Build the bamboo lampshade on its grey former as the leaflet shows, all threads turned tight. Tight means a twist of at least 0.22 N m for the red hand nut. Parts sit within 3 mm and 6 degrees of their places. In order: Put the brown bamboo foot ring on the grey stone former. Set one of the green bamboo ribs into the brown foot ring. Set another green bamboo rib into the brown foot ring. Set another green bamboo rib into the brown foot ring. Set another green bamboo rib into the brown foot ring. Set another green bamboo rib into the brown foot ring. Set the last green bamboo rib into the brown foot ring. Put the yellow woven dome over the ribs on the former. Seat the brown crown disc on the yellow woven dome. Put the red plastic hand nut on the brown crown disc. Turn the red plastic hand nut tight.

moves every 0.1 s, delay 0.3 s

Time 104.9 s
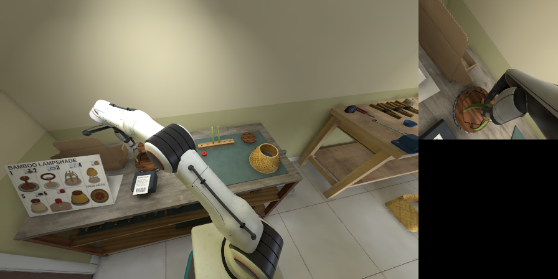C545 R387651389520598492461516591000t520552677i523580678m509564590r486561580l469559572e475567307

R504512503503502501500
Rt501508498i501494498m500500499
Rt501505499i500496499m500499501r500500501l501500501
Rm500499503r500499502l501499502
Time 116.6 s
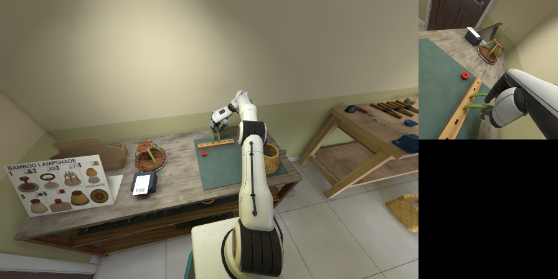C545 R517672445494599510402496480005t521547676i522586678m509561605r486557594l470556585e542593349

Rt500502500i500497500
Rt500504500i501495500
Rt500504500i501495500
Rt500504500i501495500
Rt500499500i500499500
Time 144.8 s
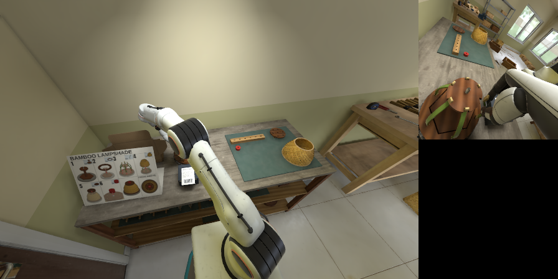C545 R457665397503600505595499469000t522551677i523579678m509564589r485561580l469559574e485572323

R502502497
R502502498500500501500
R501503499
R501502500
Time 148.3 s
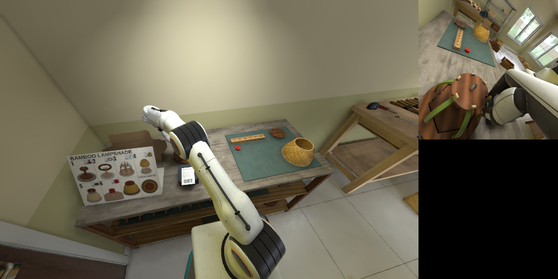C545 R458671398502600499595498469000t520551676i523580679m509564589r485561580l468558574e485578327

Rt500498500i499503500
Rt500496500i499504500
Rt501498500i500504500m500500503r500499502l500499502
Ri499503500m500498509r501497509l501497507
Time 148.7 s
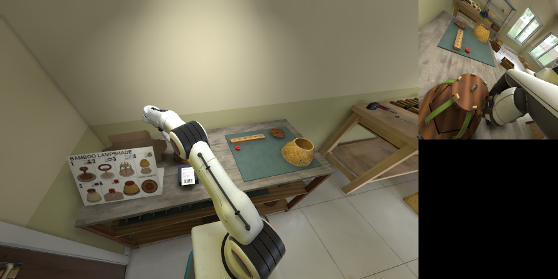C545 R458671398502600499595498469002t520550676i523581679m509564589r485561580l468559574e485578327

Rm500499506r500498506
Rm500499509r501496506l501500503
Rm499501505r500498505l501500502
R501499498m499501505l501500502
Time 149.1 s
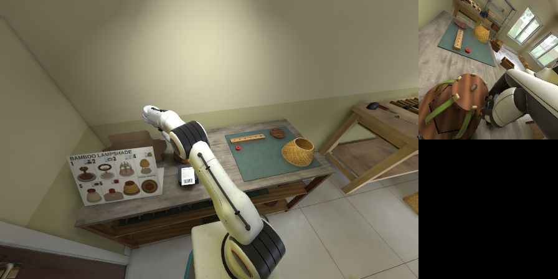C545 R458671398502600499595498469006t521547676i523586679m509564593r485559583l468558576e485578326

R500499495503500498500m500500503r500500503
R499498492506500497500r500501502l500500502
R498498494m500499502r500501502l500500502
R499498498501500499500m500499502r500501502
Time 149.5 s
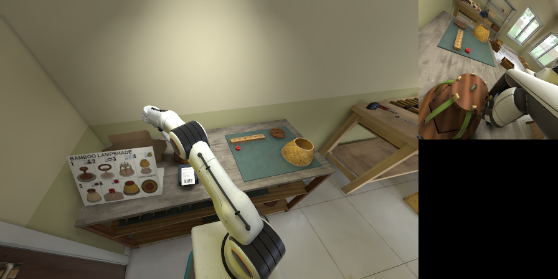C545 R458671398502600499595498469006t521547676i522586679m509563601r486556591l469556581e485578326

R500500501498501499500l501499501
R500500502497501499500l501499501
R500500503497500499500
R500500503497500499500
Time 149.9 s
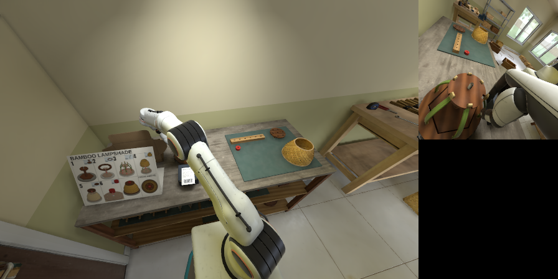C545 R457671396505600504595497469006t521547676i522586679m509562604r486557593l469556584e484576324

R501500502497500499500
R501500502498500500500
R502499502499500501500
R504499501499500502500
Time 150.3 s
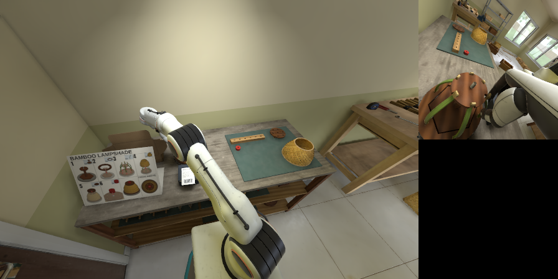C545 R456671398507600499595493469006t521547676i522586679m509562605r486557594l470555585e482581327

R504499499500500503500
R504499498
hold
R501498500500500501500
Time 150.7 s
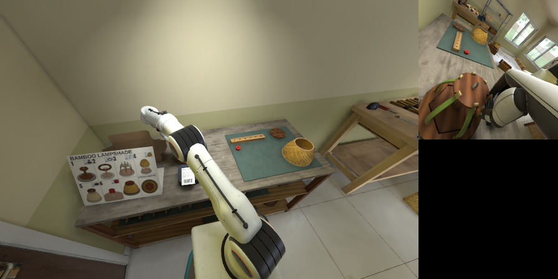C545 R457671398505600497595494469006t521547676i522586679m509562605r486557594l470555585e483582328

hold
hold
hold
R499499496503500498500
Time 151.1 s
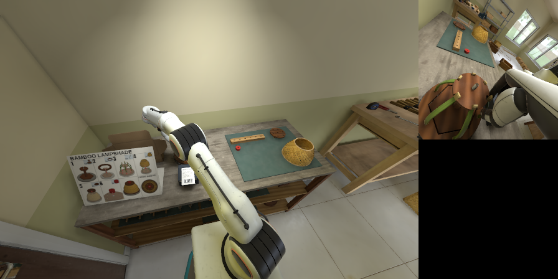C545 R457671398504600497595495469006t521547676i522586679m509562605r486557594l470555585e484581328

R497498493505499497500
R497498493504499496500
R498499497502500496500
R498500501500501497500
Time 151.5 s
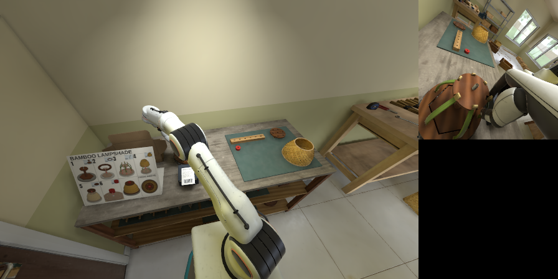C545 R457671398505600498595495469006t521547676i522586679m509562605r486557594l470555585e483581327

R499500502498500498500
R500500503496500499500
R500500503496500499500
R501500503497500500500
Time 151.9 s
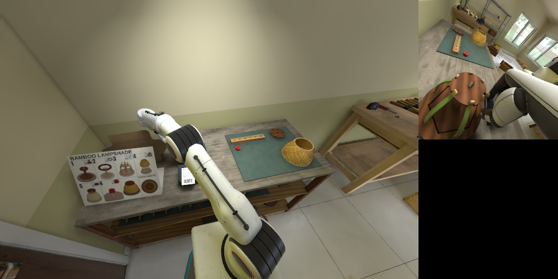C545 R456671397510599502595491469006t521547676i522586679m509562605r486557594l470555585e481582326

R501500502i500499499
R502500501499500501500
R503499500499500502500i500498499
R504499499500500502500
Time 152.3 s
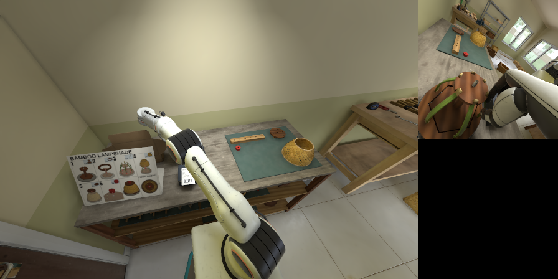C545 R455671398511599497594488469006t521547676i522587679m509562605r486557594l470555585e480588329

R503498499501500502500
R502499499i500499500
R502499499
hold
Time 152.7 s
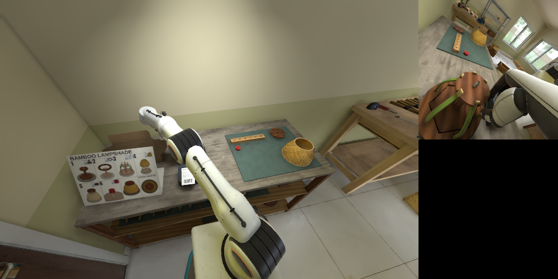C545 R456671399509599495595490469005t521547676i522586678m509562605r486557594l470555585e481588329

Ri500501500
hold
hold
R501486499500500501500
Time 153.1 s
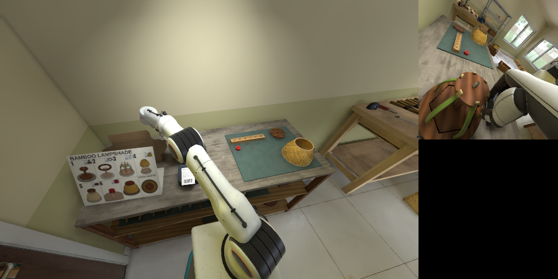C545 R456671399508600496595491469005t521547676i522585678m509562605r486557594l470555585e481586329

R502473500
R508462501500500502500
R514461501
R518465501
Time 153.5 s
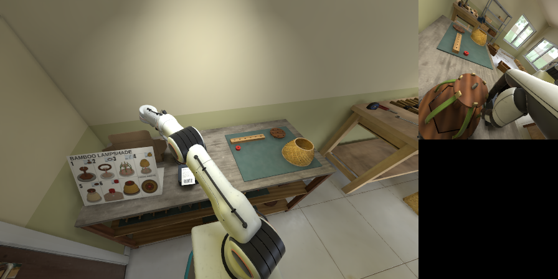C545 R456667399508600496595492469005t521547676i522586678m509562605r486557594l470555585e482585328

R518473500
R512486499
hold
hold
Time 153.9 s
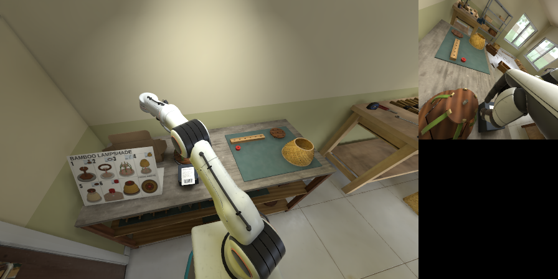C545 R461652400506600496595494469005t521547676i522586678m509562605r486557594l470555585e486576326

hold
hold
hold
Rt500494502i500509503m499500506
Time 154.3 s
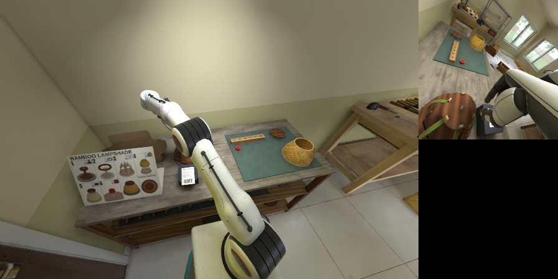C545 R463650400506600496595493469005t521547676i522586678m509562605r486557594l470555585e488574326

Rt500475504i498530504m498502527
Rt501458503i506546502m498530559
Rt501448497i510547497m498576563
Rt501462495m501573541
Rt500478495i506516496m502549511
Ri503507498m502523500
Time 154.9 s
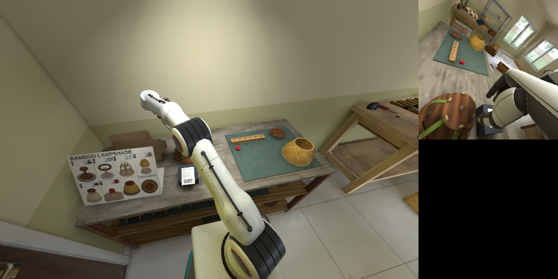C545 R463650399506600496595493469046t521523681i522615682m507566638r486557594l470555585e488574326

hold
hold
hold
R517498506498496502500t500508502i500497501m500497500
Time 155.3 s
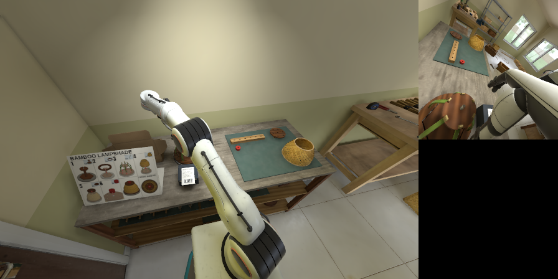C545 R463650399506600496595493469136t522485675i533648677m509642678r486557594l470555585e488574326

R534496514495492504500t500514502i500492501m500492500
R549495519492488506500t500517501i500489501m500489500
R555496520491485507500t500512500i500489500m500489500
R558496520492484508500t500510500i500489500m500489500
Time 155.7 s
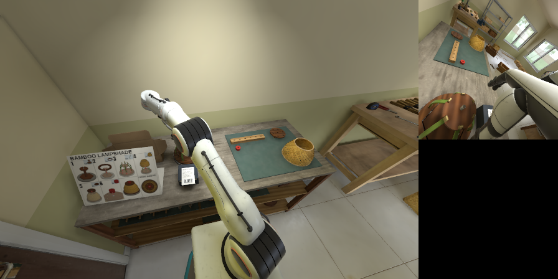C545 R466650401506600495596493472136t521485675i534648677m509649678r486557594l470555585e489573326

R560496520493483509500t500511500i500489500m500488500
R561496519494483510500t500514500i500489500m500488500
R561496517496483510500t500512500i500489500m500488500
R561496516498482510500t500510500i500489500m500488500
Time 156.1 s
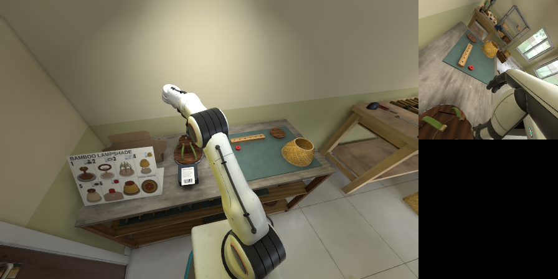C545 R491648410497598480600503497105t522505677i533631678m509633678r486557594l470555585e505563327

R562496515499481511500t500509500i500489500m500488500
R562497513501481511500t500508500i500489500m500488500
R561497511503482511500t500508500i500488500m500488500
R561496510505482510500t500509500i500488500m500487500
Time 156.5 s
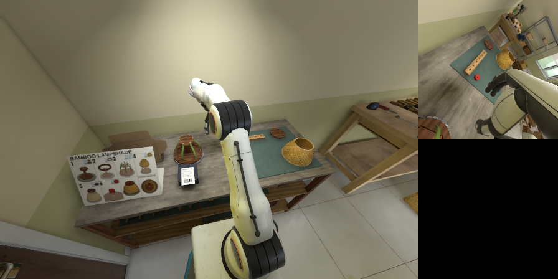C545 R514647416489595471597517520079t521519677i533619678m509619678r486557594l470555585e516558326

R562495509506481510500t500509500i500487500m500487500
R561495507507481509500t500510500i500494500m500494500
R561495505509482508500t500503500i500494500m500494500
R562495503510483507500t500504500i500496500
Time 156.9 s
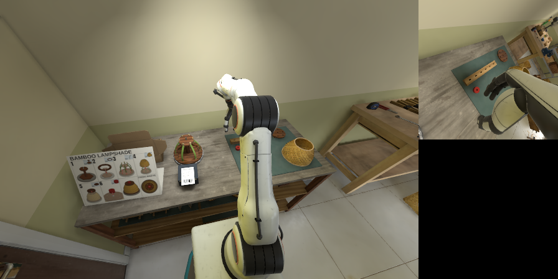C545 R543646422481593467580534550049t521531677i533602678m509601678r486557594l470555585e534552321

R563496501511484507500t500501499i500497499m500498499
R562498499512484505500t500507499i500496499m500497499r500500498l500500498
R563500497513485504500t500501500i500499500m500499500r499500500l501500500
R561501495513485503500t500503500i500498500m500498500r500500499l500500499
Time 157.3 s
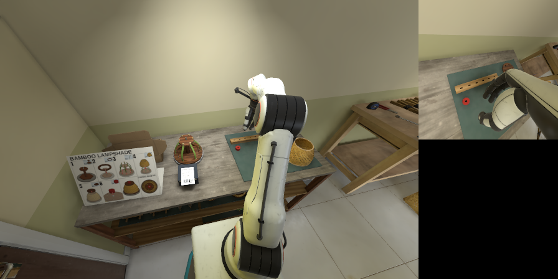C545 R566645425478593471560537571036t522537677i533594678m509594678r486557594l470555585e544550318

R560503493513486502500t500499500i500501500m500501500r500500501l500500501
R561504491515486501500i500501500
R561506489517486501500
R558507488518487499500
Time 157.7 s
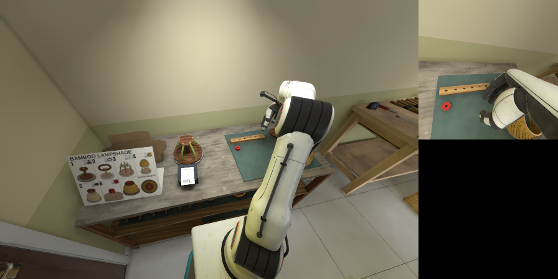C545 R593645425478595480538527589030t522540676i533592678m509592678r486557593l470555584e557551315

R557508488519488498500
R555507488521489496500
R554507488522490495500
R554506488523492493500
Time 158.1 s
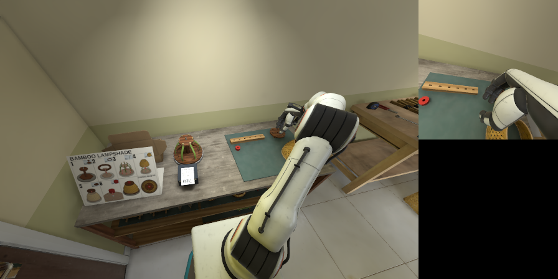C545 R620648422480598498517506598031t522540676i533592678m509593678r486557594l469555584e570555312

R551507489524495491500
R544509492522498491500
R535514497517500492500
R518517504510500495500
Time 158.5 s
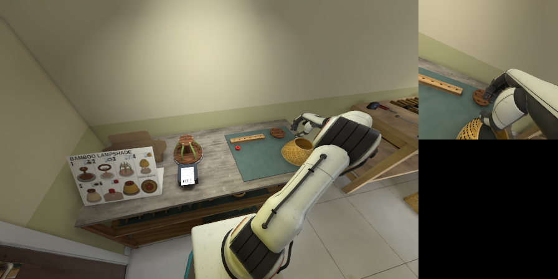C545 R644651418486596525499474597031t522540676i533593678m509593678r486557594l469555584e584563309

R504517508
R497510507
hold
hold
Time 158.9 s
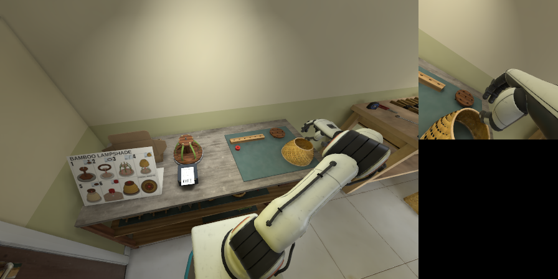C545 R660656418496588548493452587031t522540676i533593678m509593678r486557594l469555584e593572307

R499499499
hold
hold
hold
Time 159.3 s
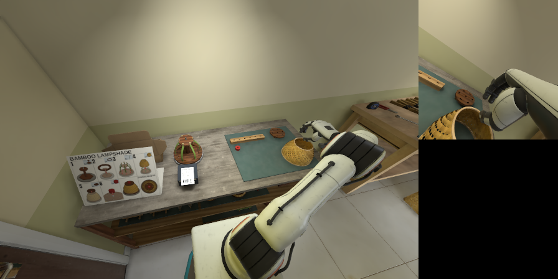C545 R660659420496587548493451587031t522540676i533593678m509593678r486557594l469555584e594573308

hold
hold
R498498499
R497498499
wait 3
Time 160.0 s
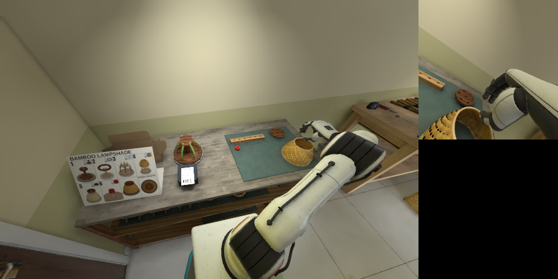C545 R660659420496587548493451587031t522540676i533593678m509593678r486557594l469555584e594573308

R497513504
R495526509
R496528511501501500500
R498520509
R499509505
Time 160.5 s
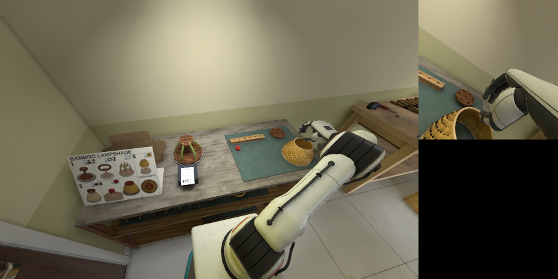C545 R659661421496587548493451587031t522540676i533593678m509593678r486557594l469555584e594574309

hold
hold
hold
Rt500502500i500498500m500498500
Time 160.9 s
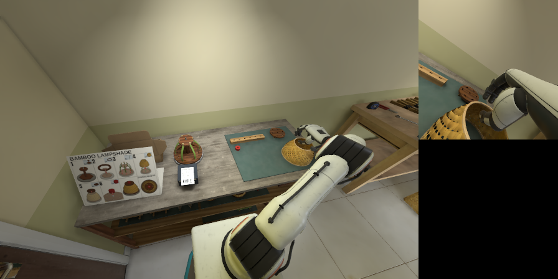C545 R658670425496587549494451587031t522540676i533593678m509593678r486557594l469555584e596580312

Rt500504500i500496500m500496500
Ri500496500m500496500
Rt500503500i500495500m500496500
Rt500503500i500495500m500496500
Ri500495500m500496500
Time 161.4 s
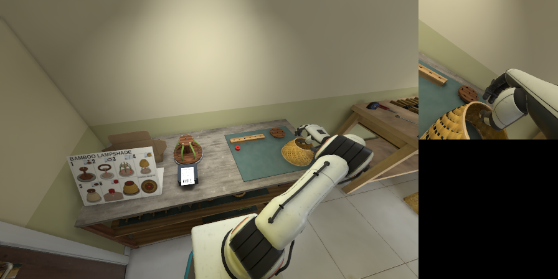C545 R659670425496587549494451587028t522542676i533591678m509591678r486557594l469555584e596580312

Rt499503500i500495500m500496500
R499499499t499503500i500495500m500496500
Rt500503500i500495500m500496500
Rt500503500i500495500m500496500
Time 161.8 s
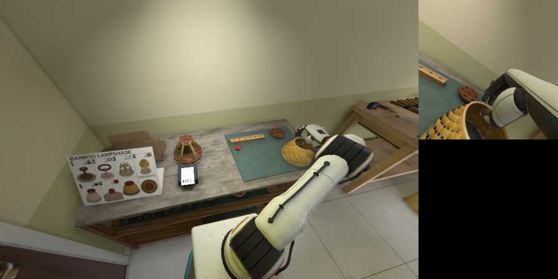C545 R659670425496587549494451587018t522546676i534585678m509586678r486557594l469555584e596580312

Rt500503500i500495500m500496500
Rt500503500i500495500m500495500
Rt500504500i500496500m500495500
Rt500504500i500499499m500495500
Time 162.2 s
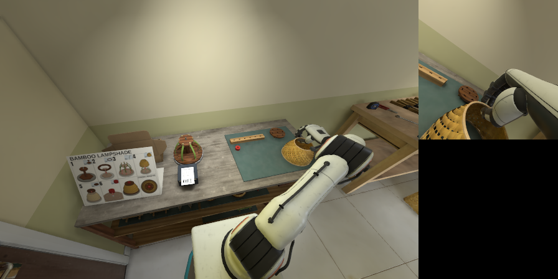C545 R659670425496587549494451587009t521549676i534579678m509581678r486557594l469555584e596580312

R499498499t500504500i500500499
R499492499t500504499i499496499m500499499
R499485499t501513496i498491498m500495497r500501497l501501497
R499477499t502522492i497488496m499490494r500500496l501501496
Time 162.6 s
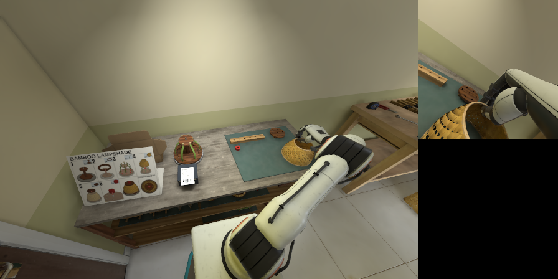C545 R659670425496587549494451587001t521553676i534574678m509575678r486557594l469555584e596580312

R496472501500499500500t503523491i497488495m499490494r500500496
R481472508499496500500t503525490i497488495m499488494r500500496l501501496
R463476516499494501500t503524491r500500496
R449481520499492501500m499489495r500501496l501501497
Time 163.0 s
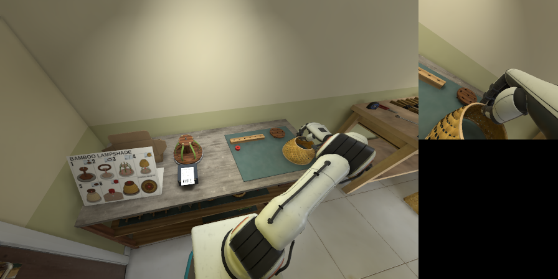C545 R658665425497587549494451587000t521554676i533572678m509574677r486557591l470556582e595577311

R443484520499491501500m499489495r500501496l500501497
R441486519499490502500
R439486518499490502500r499501496l500501497
R440486516499490501500
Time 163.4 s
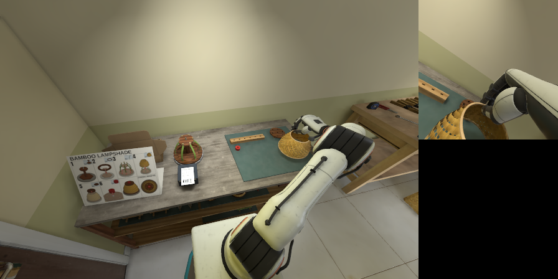C545 R641654432491588548485452586000t521555676i534572678m508573677r486558586l470558577e586568313

R440486513499490501500r499501497l500501497
R439487511499490502500
R438486510499490501500r500502498
R438486508499490501500
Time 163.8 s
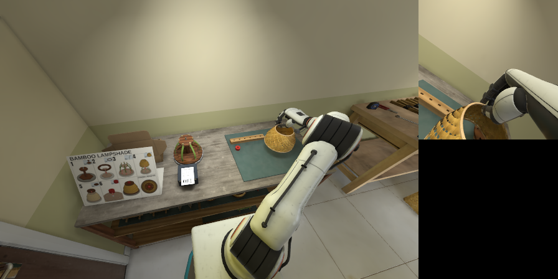C545 R618649439484588545475453585000t521555676i534572678m508573677r486558582l470559574e579564316

R438485507499490501500
R439485505500490501500
R437485503500490501500
R437485501500490501500
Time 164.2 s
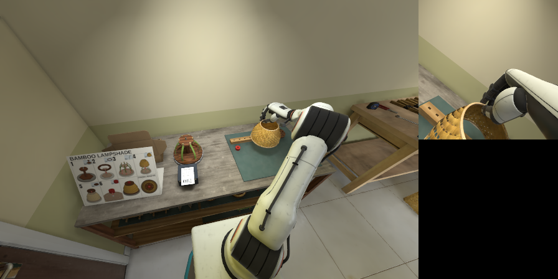C545 R590644444477589540464454581000t521555676i534572678m508573677r486560580l469559572e569558317

R437485499500489500500
R439486498500489500500
R439486497500490501500
R438485495501490501500
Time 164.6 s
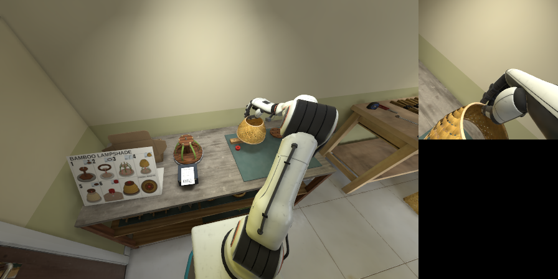C545 R563638445471589536452454575000t521555676i534572678m508573677r486560580l469559572e559553317

R438484493501490500500
R439486491500490500500
R438486490501489501500
R439487489501489501500
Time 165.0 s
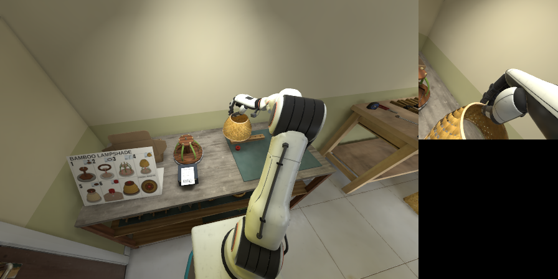C545 R535632444467589532441454566000t521555676i534572678m508573677r486560580l469559572e550550316

R439486487501490501500
R439487484501490500500
R440488482501489501500
R441488481501489501500
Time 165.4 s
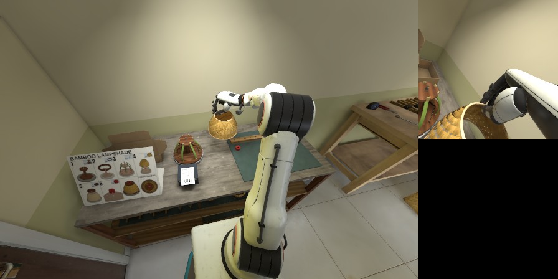C545 R505626439462589527430454555000t521555676i534572678m508573677r486560580l469559572e539546314

R441489480501490501500
R442491478501490501500
R444492476501490501500
R448495476501490501500i496487495m500490495r499501499
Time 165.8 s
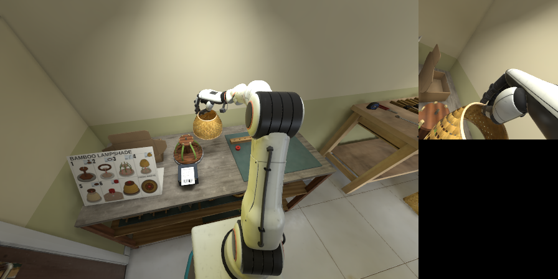C545 R478621432459588522422453542000t521555676i534572678m508573677r486560580l469559572e532544311

R456499478500491501500
R471507485500494502500
R487512492
R497509497
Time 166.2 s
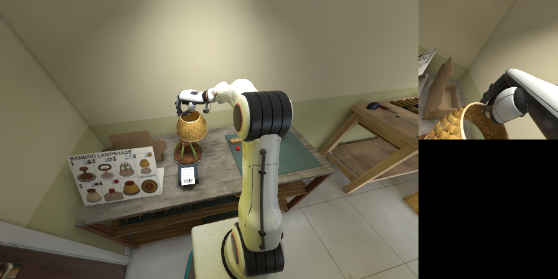C545 R456619423456588518418453531000t521554676i534572678m509573677r486560579l469559572e527544310

hold
R502499499
hold
hold
